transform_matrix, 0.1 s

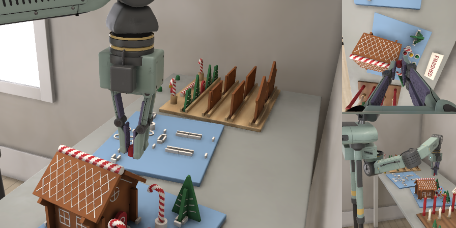R 660 -67 186, 1 -1 -100, 99 15 1, 13. Base. Camera 910 -547 474, -33 85 -40, 93 38 3
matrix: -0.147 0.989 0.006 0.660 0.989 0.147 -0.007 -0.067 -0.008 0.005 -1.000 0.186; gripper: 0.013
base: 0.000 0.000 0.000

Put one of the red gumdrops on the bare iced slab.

matrix: -0.139 0.990 -0.001 0.639 0.990 0.139 -0.002 -0.017 -0.002 -0.001 -1.000 0.188; gripper: 0.011
